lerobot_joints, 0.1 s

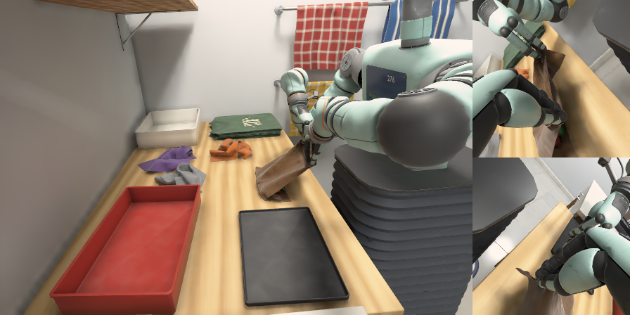R joints 28 26 -12 144 128 -139 35, 285 -101 918, -2 4 -100, -3 100 4, 0, tips 10 34 105, 18 38 104, 3 42 106. L joints 86 62 -84 141 77 -46 33, 308 37 906, 1 -5 -100, -9 99 -5, 0, tips 12 -40 104, 18 -39 104, 4 -42 106. Torso joints 210. Base. Camera 551 714 1258, -4 -90 -43, -100 7 -5
{"right_j1.pos": 27.6, "right_j2.pos": 25.7, "right_j3.pos": -11.8, "right_j4.pos": 143.7, "right_j5.pos": 127.7, "right_j6.pos": -138.5, "right_j7.pos": 35.0, "right_grip.pos": 0, "right_thumb_x.pos": 9.9, "right_thumb_y.pos": 33.5, "right_thumb_z.pos": 104.6, "right_index_x.pos": 18.0, "right_index_y.pos": 38.4, "right_index_z.pos": 104.2, "right_middle_x.pos": 2.6, "right_middle_y.pos": 41.9, "right_middle_z.pos": 105.6, "left_j1.pos": 86.1, "left_j2.pos": 62.5, "left_j3.pos": -84.1, "left_j4.pos": 141.3, "left_j5.pos": 77.4, "left_j6.pos": -46.4, "left_j7.pos": 33.2, "left_grip.pos": 0, "left_thumb_x.pos": 11.6, "left_thumb_y.pos": -40.4, "left_thumb_z.pos": 104.3, "left_index_x.pos": 18.2, "left_index_y.pos": -38.6, "left_index_z.pos": 104.3, "left_middle_x.pos": 4.5, "left_middle_y.pos": -42.2, "left_middle_z.pos": 106.3, "t1.pos": 210.2, "forward.pos": 0.0, "left.pos": 0.0, "turn_left.pos": 0.0}

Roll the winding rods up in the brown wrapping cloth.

{"right_j1.pos": 25.8, "right_j2.pos": 16.8, "right_j3.pos": -8.3, "right_j4.pos": 144.1, "right_j5.pos": 139.4, "right_j6.pos": -158.1, "right_j7.pos": 47.6, "right_grip.pos": 0, "right_thumb_x.pos": 16.3, "right_thumb_y.pos": 61.9, "right_thumb_z.pos": 90.3, "right_index_x.pos": 14.8, "right_index_y.pos": 22.1, "right_index_z.pos": 95.6, "right_middle_x.pos": 4.4, "right_middle_y.pos": 30.9, "right_middle_z.pos": 99.4, "left_j1.pos": 86.0, "left_j2.pos": 62.5, "left_j3.pos": -84.0, "left_j4.pos": 141.8, "left_j5.pos": 77.1, "left_j6.pos": -46.8, "left_j7.pos": 33.9, "left_grip.pos": 0, "left_thumb_x.pos": 16.7, "left_thumb_y.pos": -67.3, "left_thumb_z.pos": 89.7, "left_index_x.pos": 14.7, "left_index_y.pos": -20.8, "left_index_z.pos": 94.1, "left_middle_x.pos": 4.5, "left_middle_y.pos": -30.9, "left_middle_z.pos": 99.2, "t1.pos": 209.5, "forward.pos": -0.1, "left.pos": 0.1, "turn_left.pos": 0.0}
